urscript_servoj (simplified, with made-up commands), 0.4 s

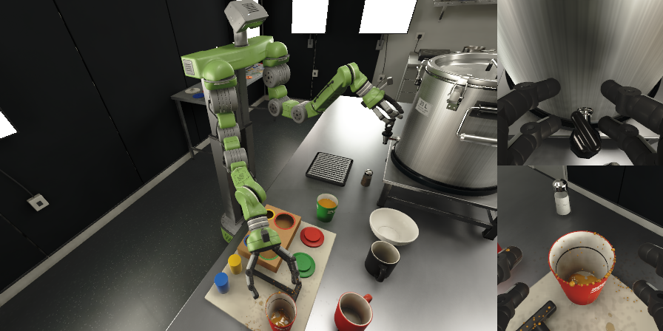R joints 36 6 59 45 18 -59 104, 656 -603 136, 72 -48 -51, -56 -83 0, 98, tips 18 -57 147, 18 57 146, -18 57 147, -18 -56 147. L joints -10 9 73 61 19 -110 138, 689 164 318, 80 15 -58, 19 -98 0, 33, tips 18 25 146, 18 -25 147, -18 -25 147, -18 25 147. Torso joints 708. Base. Camera 823 -826 751, -56 56 -60, 75 66 -8
right: servoj([0.6247, 0.1105, 1.0382, 0.7792, 0.3148, -1.0346, 1.8094])
right: rq_move(58)
right: set_thumb([0.018, -0.057, 0.147])
right: set_index([0.018, 0.057, 0.146])
right: set_middle([-0.018, 0.057, 0.147])
right: set_ring([-0.018, -0.056, 0.147])
left: servoj([-0.1734, 0.1651, 1.2654, 1.0702, 0.3244, -1.9122, 2.3999])
left: rq_move(187)
left: set_thumb([0.018, 0.025, 0.146])
left: set_index([0.018, -0.025, 0.147])
left: set_middle([-0.018, -0.025, 0.147])
left: set_ring([-0.018, 0.025, 0.147])
set_torso([0.708])
set_base([0.000, 0.000, 0.0000])

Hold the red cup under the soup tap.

right: servoj([0.6230, 0.2366, 0.8824, 0.6804, 0.2682, -0.8676, 1.7557])
right: rq_move(57)
right: set_middle([-0.018, 0.056, 0.147])
right: set_ring([-0.018, -0.057, 0.147])
left: set_index([0.018, -0.025, 0.146])
left: set_middle([-0.018, -0.025, 0.146])
left: set_ring([-0.018, 0.024, 0.146])
